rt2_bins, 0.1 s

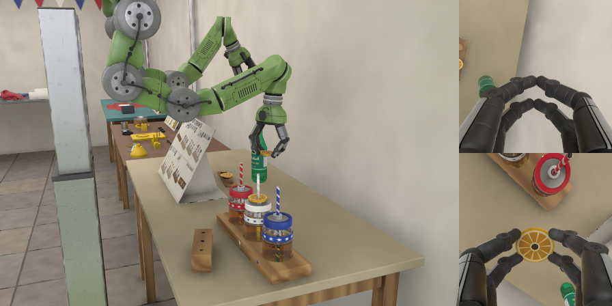R 465 -186 228, -9 1 -100, -72 69 7, 35, tips 19 -26 146, 18 25 146, -18 25 146, -18 -26 146. L 602 309 416, 51 13 -85, 83 21 52, 0, tips 18 7 146, 18 -6 146, -18 -9 146, -18 4 146. Base. Camera -41 -1301 543, 31 92 -25, 95 -32 -1

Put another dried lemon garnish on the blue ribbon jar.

0 123 109 129 127 126 120 214 128 128 128 128 128 128 128 128 128 128 128 128 128 128 128 128 128 128 255 128 128 128 128 128 128 128 128 128 128 128 128 128 128 128
